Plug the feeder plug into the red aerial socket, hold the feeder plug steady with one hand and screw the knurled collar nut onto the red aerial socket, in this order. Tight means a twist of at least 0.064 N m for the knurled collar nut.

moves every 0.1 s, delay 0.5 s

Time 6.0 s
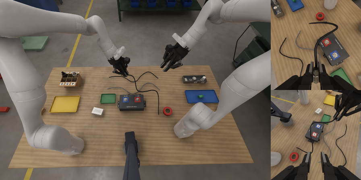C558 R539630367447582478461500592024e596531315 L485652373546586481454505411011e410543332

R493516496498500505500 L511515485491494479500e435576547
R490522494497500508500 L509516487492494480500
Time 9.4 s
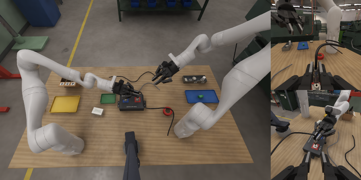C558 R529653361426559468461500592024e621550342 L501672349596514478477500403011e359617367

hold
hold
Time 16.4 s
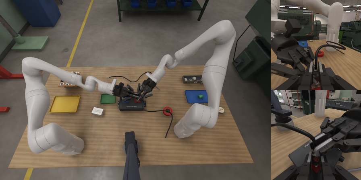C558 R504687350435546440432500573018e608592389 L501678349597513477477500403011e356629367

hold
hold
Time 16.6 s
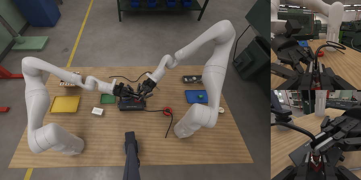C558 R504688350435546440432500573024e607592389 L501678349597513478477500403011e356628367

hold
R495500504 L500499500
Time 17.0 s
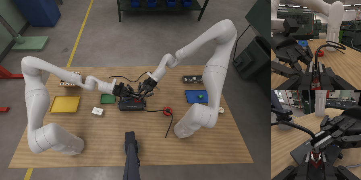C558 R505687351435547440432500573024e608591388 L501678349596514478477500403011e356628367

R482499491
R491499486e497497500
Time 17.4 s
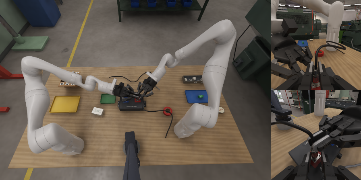C558 R505687352436547439432501573025e608591388 L501678349596514478477500403011e356628367

R519500509
R508500512
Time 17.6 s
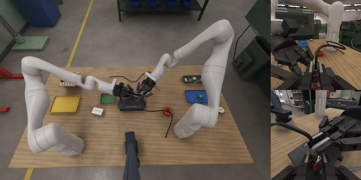C558 R502687350436547438431501572026e606592389 L501678349596514477477500403011e356628367

R493500511
R482500503
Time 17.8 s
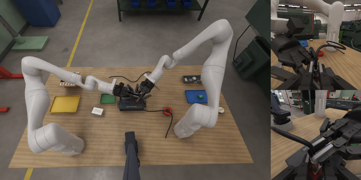C558 R501687347436547439431500573024e605592390 L501678349596514477477500403011e356628367

R482500491 L500501500
R492499487
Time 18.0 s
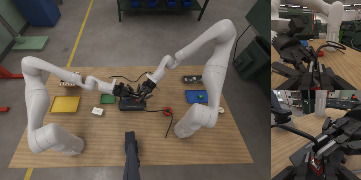C558 R504687349435547441433499574025e607591388 L501678349596514477477500403011e356628367

R507499488
R518500496
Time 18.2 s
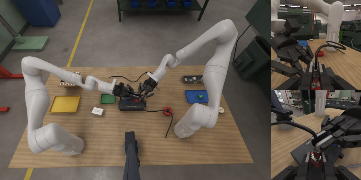C558 R505687351435547440432500573024e609591388 L501678349596514478477500403011e356628367

R519500508500500500500
R508500512
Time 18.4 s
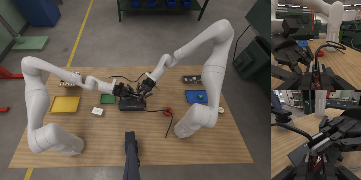C558 R502687350436546439431501572026e606592389 L501678349596514478477500403011e356628367

R493500512
R482500503
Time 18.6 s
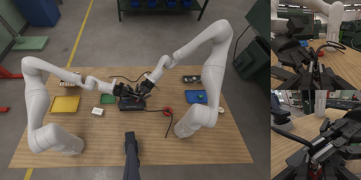C558 R501687347436547440432500573024e605592390 L501678349596514478477500403011e356628367

R482500491e485499505
R492500487
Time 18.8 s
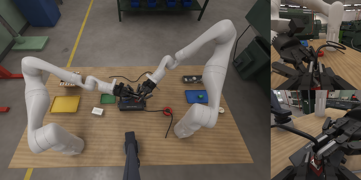C558 R504687349435547441433499574026e608591388 L501678349596514478477500403011e356628367

R508499488
R518499496
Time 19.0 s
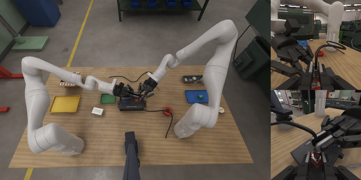C558 R505687351435547440432500573024e609591388 L501678349596514478477500403011e356628367

R518499508
R509500513
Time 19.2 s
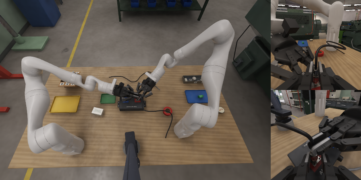C558 R502687350436547439431501572026e606592389 L501678349596514478477500403011e356628367

R495501514
R485500506
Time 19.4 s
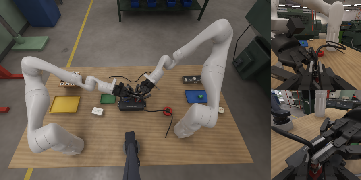C558 R501687348436547440432500573024e604591390 L501678349596514478477500403011e356628367

R481499491
R490499485
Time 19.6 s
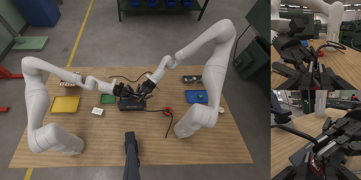C558 R504687349435547440432499574026e607591388 L501678349596514478477500403011e356628367

R504499484
R514500492
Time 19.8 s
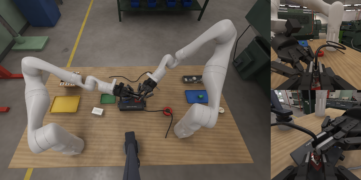C558 R505687351435547440432500573024e608591388 L501678349596514478477500403011e356628367

R518501508
R510501515
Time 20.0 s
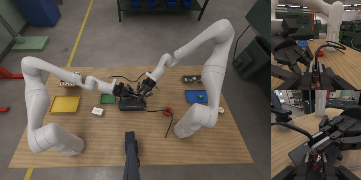C558 R503687351436547439431501572026e606591389 L501678349596514478477500403011e356628367

R499500517
R486500507
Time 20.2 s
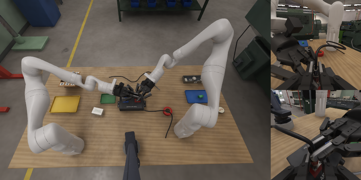C558 R502687348436547439431500572024e604591389 L501678349596514478477500403011e356628367

R481500491e486501505
R490499485
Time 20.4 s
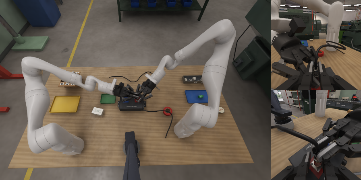C558 R503687348435547440432499573026e607591388 L501678349596514478477500403011e356628367

R503499483
R515500494
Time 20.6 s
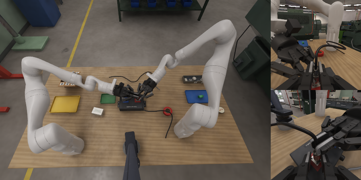C558 R505687352435547440432500573024e608591388 L501678349596514478477500403011e356628367

R518500506
R512500508
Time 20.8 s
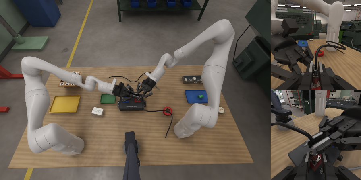C558 R503687351436547439431501573026e606591389 L501678349596514478477500403011e356628367

R503501507
R500500505
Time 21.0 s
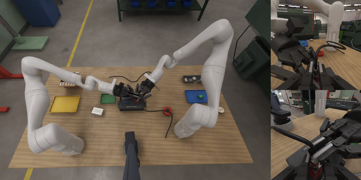C558 R501687347436547439431500573024e605591389 L501678349596514478477500403011e356628367

R499500502
hold
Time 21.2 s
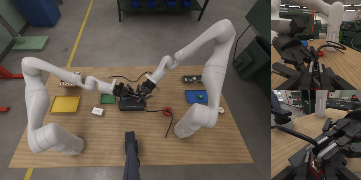C558 R503687348435547440432499574026e607591389 L501678349597514478477500403011e356629367

hold
R500500500500500500476
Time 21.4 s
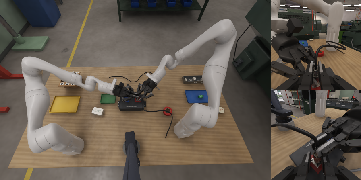C558 R504687349435547440432500573024e608591388 L501678349596514478477500403011e356628367

hold
hold
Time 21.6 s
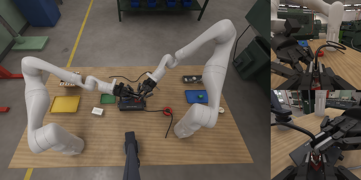C558 R504687350435547440432500573024e607591388 L501678349596514477477500403011e356628367

hold
hold
hold
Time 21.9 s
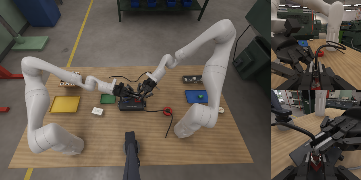C558 R504687350435547440432500573024e607591388 L501678349596514477477500403011e356628367

R500500500500501500500
R501500499500508500500
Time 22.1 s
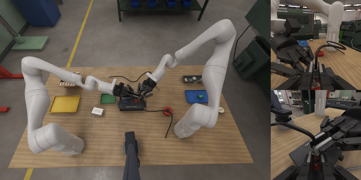C558 R504687350435547440432500573017e607591388 L501678349596514477477500403011e356628367

R501500499500516500500
R501500499500519500500
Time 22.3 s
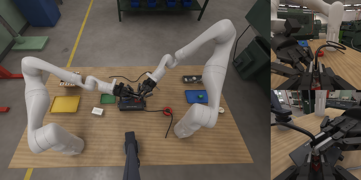C558 R504687350435547440432500573017e607591388 L501678349596514477477500403011e356628367

R501500499499518500500
R500500499499517500500e535516486
R500500499499516501500e535523487
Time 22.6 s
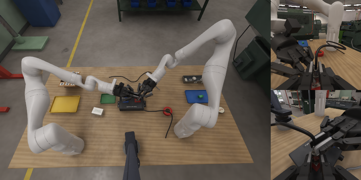C558 R504687350435547440432500574017e608591388 L501678349596514477477500403011e356628367

R501500499499511501500
R500500500499505500500
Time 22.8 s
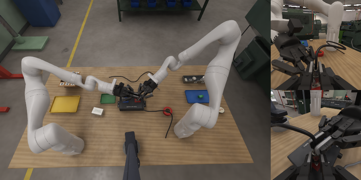C558 R504687350428547449442499581017e615592385 L501678349596514478477500403011e356628367

hold
hold
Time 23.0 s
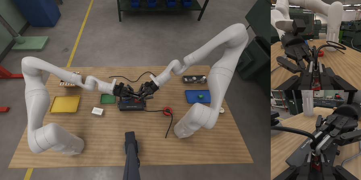C558 R504687350422548459454500589017e623594382 L501678349596514477477500403011e356628367

R500500500500500500513 L500501500500500500529
hold
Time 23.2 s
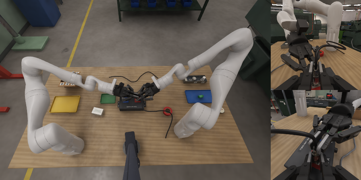C558 R505687350417547470465499594017e631599379 L501678349596514477477500403011e356628367

hold
hold
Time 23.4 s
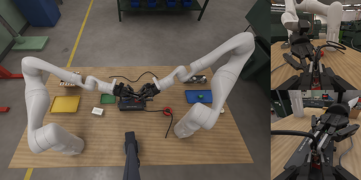C558 R505687350416547473469500595017e634601378 L501678349596514477477500403011e356628367

hold
hold
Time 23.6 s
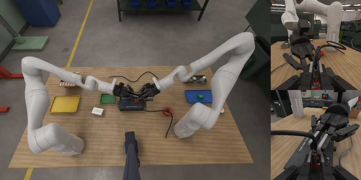C558 R505687350416547473469500595017e634601378 L501678349596514478477500403011e356628367

hold
hold
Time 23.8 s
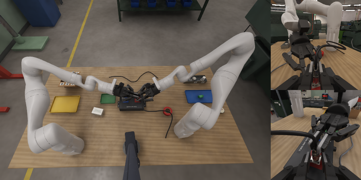C558 R505687350416547473469500595030e634601378 L501679349596514478477500403014e356628367

R502499500 L498500501
R510498503 L489498503500500501500
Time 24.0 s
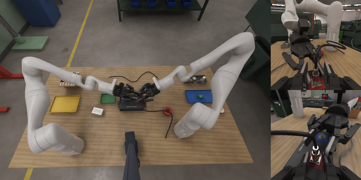C558 R505687350416547473469500595030e634601378 L501679349596514478477500403040e356629367

R520496507 L479495505501500503500
R529490511 L470490507502500509500
R534484511 L466486507503501514500
R534478511 L466480508504501517500
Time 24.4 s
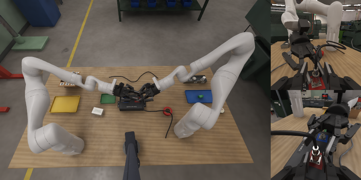C558 R505687350416547473469500595030e634601378 L501679349596514477477500403040e356629367

R529475510 L470476507504500517500
R522477508e498468475 L477477505503500514500
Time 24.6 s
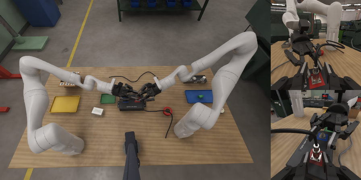C558 R508687350416547473469500595030e634600376 L498678350596515478478500403040e355627366

R514482505e497477482 L485482503502501510500
R506490502e498489492 L493490501501501505500
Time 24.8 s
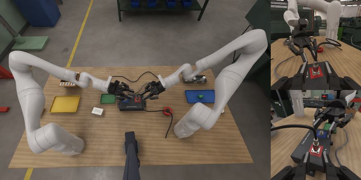C558 R515684353416547473470500595030e637593371 L491675352595523478478500403040e352615363

hold
R500499500
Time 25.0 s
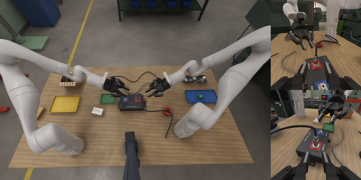C558 R522679355416547474470500595030e640585363 L483671353591536479477500403040e354594357

hold
hold
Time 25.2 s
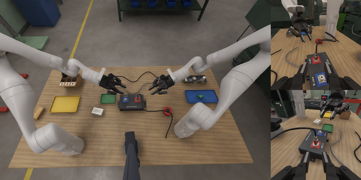C558 R526674357416548473470500595030e640577357 L479666354587545480478500403040e358577350

hold
hold
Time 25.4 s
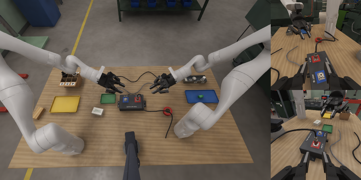C558 R527672357416547473469500595030e639574355 L478665354586547480477500403040e361570346

hold
hold
